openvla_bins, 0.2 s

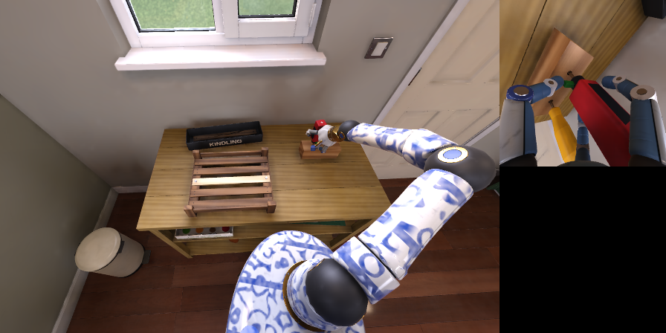R 322 -136 923, -11 -5 99, -13 -99 -6, 66, tips 0 -41 147, 36 21 146, -36 21 146. Base. Camera 810, 0 -58 -82

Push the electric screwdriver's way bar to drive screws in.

128 128 128 128 128 128 103 128 131 128 125 126 128 131 126 128 128 128 128
